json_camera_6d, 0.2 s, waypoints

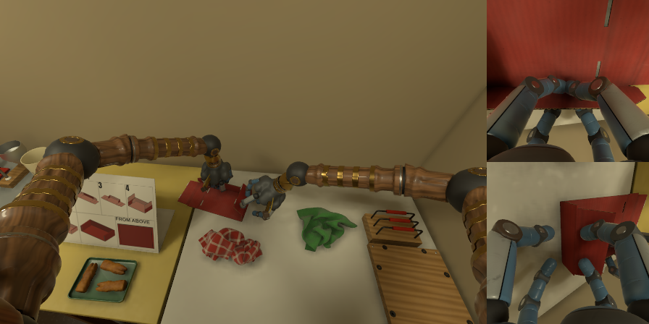R 36 171 948, -52 47 72, -35 -88 32, 61, tips 0 -41 179, 40 -1 179, 0 40 179, -41 0 179. L -112 114 1064, 4 62 78, -90 36 -24, 0, tips 0 4 175, 9 -4 176, -5 -14 172, -15 -4 171. Base. Camera 864, 0 -69 -72
{"right": {"position": [0.036, 0.171, 0.948], "rotation": [-0.783, 0.083, -0.617, -0.348, -0.880, 0.324], "gripper": 0.061, "thumb": [0.000, -0.041, 0.179], "index": [0.040, -0.001, 0.179], "middle": [0.000, 0.040, 0.179], "ring": [-0.041, 0.000, 0.179]}, "left": {"position": [-0.112, 0.114, 1.064], "rotation": [0.435, 0.696, -0.571, -0.900, 0.364, -0.241], "gripper": 0.000, "thumb": [0.000, 0.004, 0.175], "index": [0.009, -0.004, 0.176], "middle": [-0.005, -0.014, 0.172], "ring": [-0.015, -0.004, 0.171]}, "base": [0.000, 0.000, 0.000]}

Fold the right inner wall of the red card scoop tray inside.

{"right": {"position": [0.029, 0.177, 0.958], "rotation": [-0.787, 0.087, -0.611, -0.350, -0.878, 0.325], "gripper": 0.062, "thumb": [0.000, -0.041, 0.179], "index": [0.040, 0.000, 0.179], "middle": [0.000, 0.041, 0.179], "ring": [-0.041, 0.000, 0.179]}, "left": {"position": [-0.112, 0.118, 1.069], "rotation": [0.439, 0.696, -0.568, -0.898, 0.368, -0.242], "gripper": 0.000, "thumb": [0.000, -0.020, 0.156], "index": [-0.030, 0.000, 0.143], "middle": [-0.001, 0.013, 0.151], "ring": [0.010, 0.001, 0.153]}, "base": [0.000, 0.000, -0.001]}
